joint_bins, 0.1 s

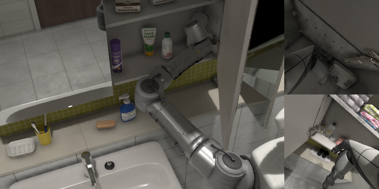R joints 90 75 -48 103 -97 94 -131, 574 -240 1403, 0 0 -100, 100 0 0, 104, tips 9 -10 133, 25 112 135, 7 113 135, -11 113 131. L joints 90 47 -73 90 47 -45 43, 838 54 1355, 50 -4 -86, -71 55 -44, 52, tips 13 -17 134, 25 -85 135, 6 -85 135, -11 -86 131. Torso joints 860. Camera -566 645 2489, 68 -16 -71, -25 -97 -3

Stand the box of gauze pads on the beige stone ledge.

128 128 128 128 128 128 128 255 128 128 128 128 128 128 128 128 128 128 128 128 133 126 122 124 141 126 115 130 128 128 128 128 128 128 128 128 128 128 128 128 128
